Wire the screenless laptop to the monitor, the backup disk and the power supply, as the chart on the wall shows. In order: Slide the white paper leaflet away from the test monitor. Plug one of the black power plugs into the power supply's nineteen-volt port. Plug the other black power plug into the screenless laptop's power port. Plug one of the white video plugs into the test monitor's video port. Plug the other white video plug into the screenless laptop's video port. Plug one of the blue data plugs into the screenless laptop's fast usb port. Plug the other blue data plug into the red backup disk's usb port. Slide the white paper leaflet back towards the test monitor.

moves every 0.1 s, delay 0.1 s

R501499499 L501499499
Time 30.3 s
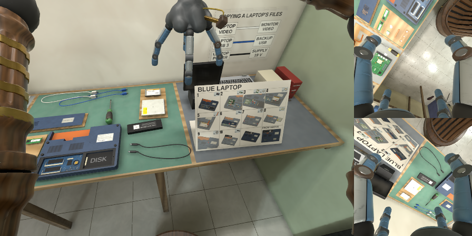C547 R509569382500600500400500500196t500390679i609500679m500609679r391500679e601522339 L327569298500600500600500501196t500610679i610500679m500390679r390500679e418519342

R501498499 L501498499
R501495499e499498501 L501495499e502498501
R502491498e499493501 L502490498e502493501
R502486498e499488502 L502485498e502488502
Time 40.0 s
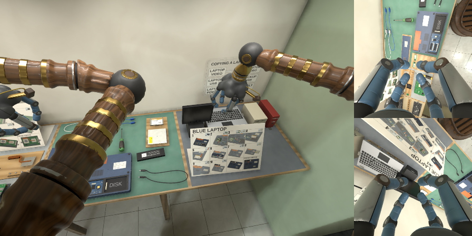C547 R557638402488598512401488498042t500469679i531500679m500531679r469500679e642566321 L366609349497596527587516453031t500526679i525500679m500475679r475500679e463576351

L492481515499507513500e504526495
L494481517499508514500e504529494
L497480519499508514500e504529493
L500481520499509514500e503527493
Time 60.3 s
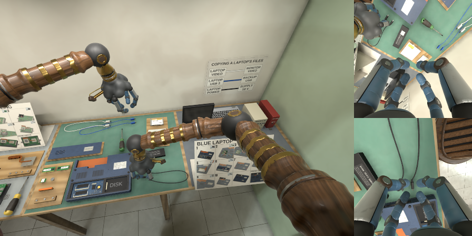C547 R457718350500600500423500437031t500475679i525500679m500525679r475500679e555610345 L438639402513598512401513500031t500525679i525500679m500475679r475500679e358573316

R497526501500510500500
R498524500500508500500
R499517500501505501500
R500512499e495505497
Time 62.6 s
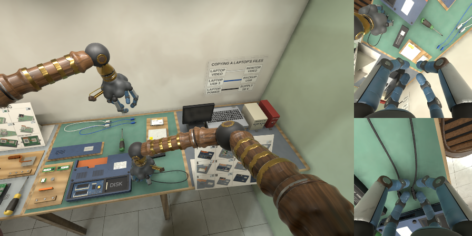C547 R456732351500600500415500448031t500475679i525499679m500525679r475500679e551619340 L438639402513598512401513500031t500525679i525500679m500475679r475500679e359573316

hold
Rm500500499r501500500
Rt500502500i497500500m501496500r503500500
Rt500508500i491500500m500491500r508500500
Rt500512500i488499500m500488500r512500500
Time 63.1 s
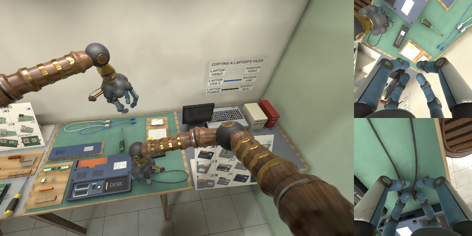C547 R456732351500600500415500448031t500475679i525501679m500525679r475500679e551619340 L438639402513598512401513500031t500525679i525500679m500475679r475500679e358573316

Rt500502499i496500498m500496498r504500498
Rt500505497i491500495m500491495r509500495
R502501498t500505497i491500495m500490495r510500495
hold
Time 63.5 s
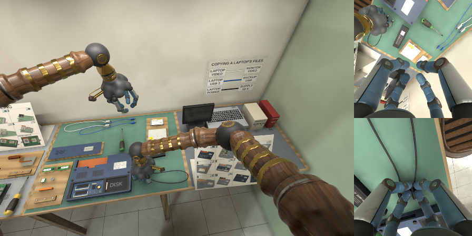C547 R456732351500600500415500448015t500483678i516500677m501517678r482500678e551619340 L438639402513598512401513500031t500525679i525500679m500475679r475500679e358573316

Ri496500499
hold
Rr507502497
Rm498494497
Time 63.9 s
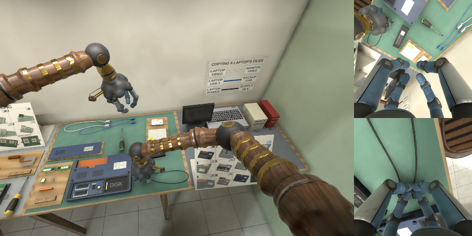C547 R456732351500600500415500448008t500487677i512500676m502514678r485498678e551619340 L438638402513598512401513500031t500525679i525500679m500475679r475500679e358573316

hold
hold
R501495499 L501506500500500496500t500506500i506500500m500494500r494500500
R501489499 L501514501500500491500r493500500
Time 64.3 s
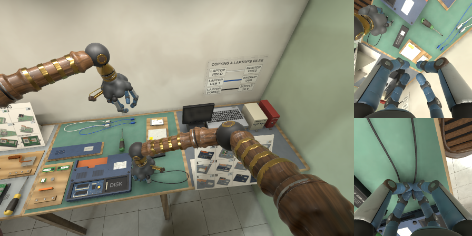C547 R456732351500600500415500448008t500487677i512500676m502514678r485498678e551619340 L438639402513598512401513500031t500525679i525500679m500475679r475500679e358573316

R500482499i496500498 L500522502500500487500i506500500
R501478501t500503499i495500498m498493497r507502497 L501527503500500484500i503500500m500497500
R504475509500499503500e511487508 L501530503500500482500r499500500e497545482
R507473520500497506500 L501530503500500482500e500545482
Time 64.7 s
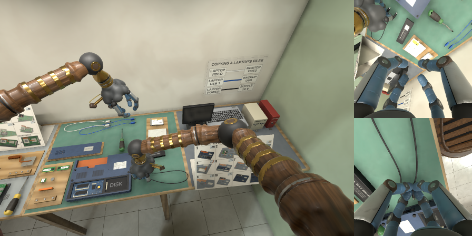C547 R457726351500600500415500448007t500487677i511500676m502514677r486498678e553617342 L439648403530595512405530500043t500531679i531500679m500469679r468500679e356587310

R512474536500496511500 L502530504500500482500e504546483
R515475548500494515500 L503530504499500482500e508546484
R517475554501494516500 L502530503499500482500e512544487
R517475555501494516500 L503530503499500482500e515542489
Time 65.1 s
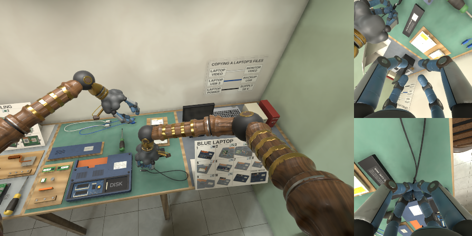C547 R460714366485599500419488442006t500488677i511500677m502513678r487498678e568611345 L440661405555583511417555500044t500531679i532500679m500468679r468500679e357606303

R516475554502494517500 L505529503499500484500e518536494
R516475553503494517500 L509529503500500487500e521532499
R517475554503495517500r507502496 L518527503500499492500e520523504
R516476552503495516500 L525526502
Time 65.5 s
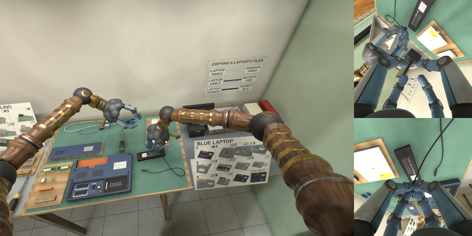C547 R465703390462592500430471435006t500488677i511500677m502513678r487498678e582611343 L442673407573567509432574500044t500531679i532500679m500468679r468500679e364622299

R514480543503496514500 L523520502
R510486531503497510500 L518514501
R505492516502498506500 L509506499
R501497503 L503501498
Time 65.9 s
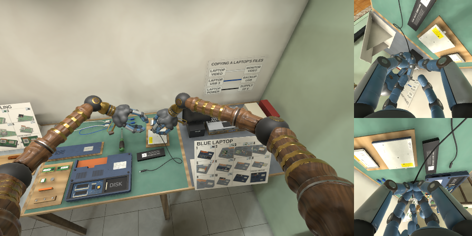C547 R470695409444583499442460429006t500488677i511500677m502513678r487498678e585614340 L451683409575565510434576499044t500531679i532500679m500468679r468500679e369627301

hold
hold
hold
hold
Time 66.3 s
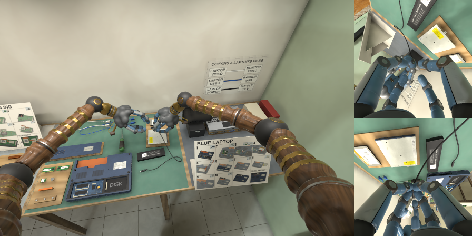C547 R470694411442582499443459429006t500488677i511500677m502513678r487498678e586615340 L452683409575565510434575499044t500531679i532500679m500468679r468500679e370628301

R502499499 L502499499
L502499499
hold
hold
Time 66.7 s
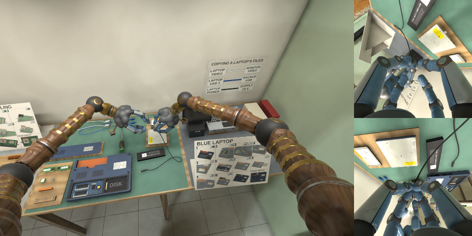C547 R470694411442582500443459429006t500488677i511500677m502513678r487498678e586615340 L452683409575565510434575499044t500531679i532500679m500468679r468500679e370628301

L507506499500501496500t500498500i497500500m500502500r502500500
L513514500501501493500t500495500i495500500m500505500r505500500
L518518501501501493500
L518516501500500494500t500495500i495500500m500505500r505500500e518510508
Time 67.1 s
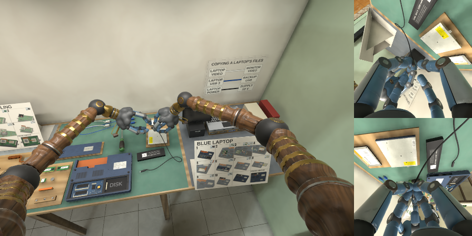C547 R470694411443582500443459429006t500488677i511500677m502513678r487498678e586615340 L456687409579560509439580500038t500528679i529500679m500471679r471500679e373631301

L516512500t500497499i495500498m500505498r505500498
L511507500t500489495i484500492m500516492r516500492
L506503499t500498499i496500498m500503498r503500498
Lt500494497i491500496m500509496r509500496
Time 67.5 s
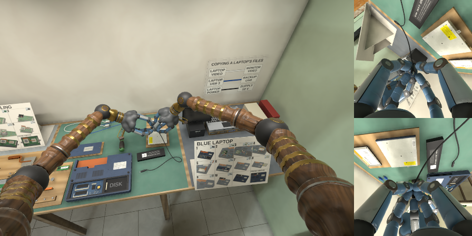C547 R470694410442582500443459429006t500488677i511500677m502513678r487498678e586615340 L461692410582557509443582500019t500520676i518500675m500482675r482500675e378635302

Lt500505503i508500505m500493505r493500505
Lt500500501i501500501m500499501r499500501
Lt500503503i505500504m500494504r494500504
Lt500495501i496500502m500503502r503500502
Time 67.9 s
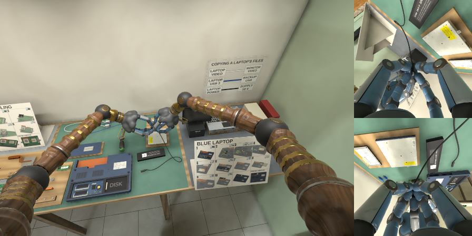C547 R470694411442582500443459429006t500488677i511500677m502513678r487498678e586615340 L461693410582557509443582500022t500521678i520500677m500480677r480500677e378635303

Lt500498501i498500502m500502502r502500502
Lt500496498i495500497m500505497r505500497
Rr507502496 Lt500498500i499499499m500502500r502500500
Lt500496501i500499500m500504501r504500501
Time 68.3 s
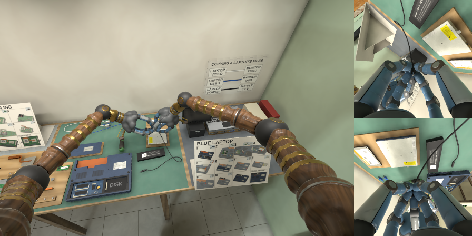C547 R470694411442582500443459429006t500488677i511500677m502513678r487498678e586615340 L461693410582557509443582500016t500518678i518501678m500482677r483500677e378635302

Li503499502m500502502r501500502
Rm498493496 Lt500499500i501499501m500502500r502500500
Lt500494497i490499496m500510495r510500495
Lt500499500i498499500m500503500r503500500
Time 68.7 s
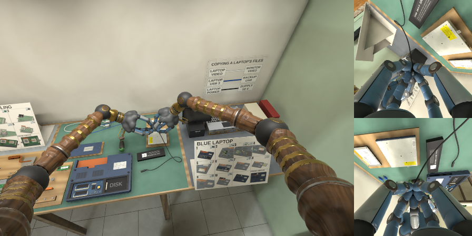C547 R470694411442582500443459429006t500488677i511500677m502513678r487498678e586615340 L461693410582557509443582500012t500515679i519501679m500484679r484500679e378635302

Lt500501500i496499500m501500500r499500500
R501499499m498493496 Lt500496498i498499499m500506497r505500497
L502499499t500491494i489499493m500514491r514500491
Lt500488493i485499490m500518489r517500490
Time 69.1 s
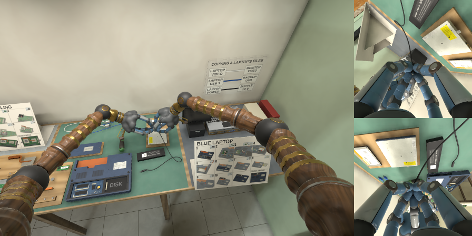C547 R470694411442582500443459429006t500488677i511500677m502513678r487498678e586615340 L461693410582557509443582500008t500513678i514501678m500486678r487500678e378635303

Lr516500490
Li488499492m500516490r515500491
Lt500492495i491499494m500513492r512500493
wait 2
L501498498t500492496i490499495
L500498498
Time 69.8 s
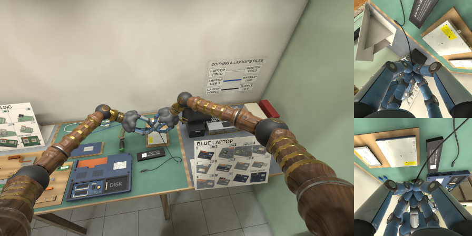C547 R470694411442582500443459429006t500488677i511500677m502513678r487498678e586615340 L461693410582557509443582500006t500512677i513501676m500487678r488500677e378635303

hold
hold
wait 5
R502500499
R503500499t500499500i500500499m498498498r502501498
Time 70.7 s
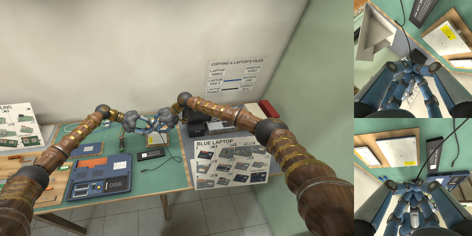C547 R470694411442582500443459429006t500488677i511500677m502513678r487499678e586615340 L461692410582557509443582500006t500513678i513501677m500487678r488500677e378635302

R504501499t500493501i508500501m498505500r494501500
R504501499t500489502i512500502m499509501r490501501
R504501499i511500503m499509501r490501502
R503501499i507500502m500508501
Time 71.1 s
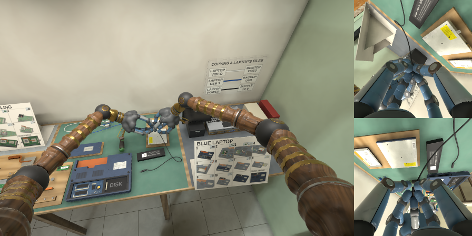C547 R471695411442582500443459429021t500479679i519500677m500519678r481500678e586616340 L461692410582557509443582500006t500512678i513501677m500487678r488500677e378635302

R503502499500499503500m500503501
R502502499499498506500i502500500m500501500r499500500
R503504499499497510500
R504504499500496513500e497520490
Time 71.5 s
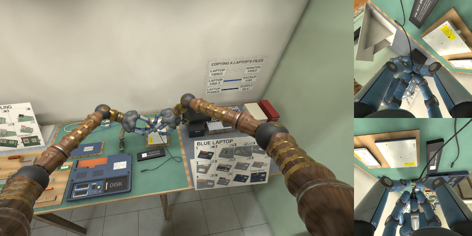C547 R472696411438578498447455428028t500477679i523500679m500524679r476500679e587618338 L461692410582557509443582500006t500512678i513501677m500487678r488500677e378635302

R504506499499496514500
R504506500499496514500
R502505499500497512500
R502503499500498509500
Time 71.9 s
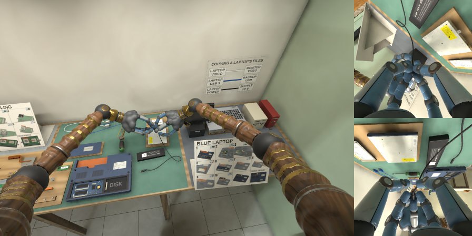C547 R473699411424564492462445426028t500477679i523500678m500524679r476500679e585627333 L461692410582557509443582500006t500512678i513501677m500487678r488500677e378635302

hold
R501500498i501499501
hold
Lt500491495i491499495m501513493r512499494
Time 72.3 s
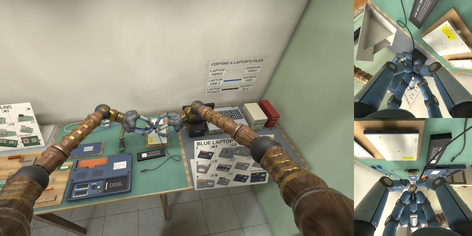C547 R473699411420560491466443425028t500477679i523500679m500524679r476500679e584630331 L461692410582557509443582500006t500512678i513501677m500487678r488500677e378635302

hold
hold
R501498499
R500498499
